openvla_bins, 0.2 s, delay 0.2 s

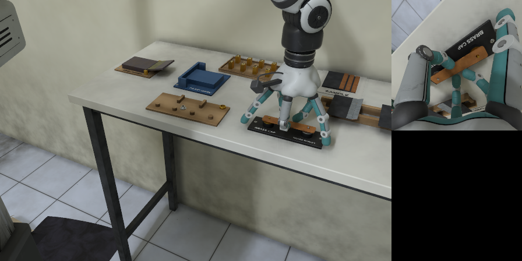R 212 -16 793, 2 82 57, 47 -51 72, 22, tips 0 -19 133, 95 -31 143, 12 15 133, -12 15 133, -89 -29 145. Base. Camera 1329, -2 -82 -57

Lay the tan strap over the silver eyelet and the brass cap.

128 128 128 128 128 128 10 128 128 128 128 128 128 127 129 128 129 128 127 128 128 128 128 128 128
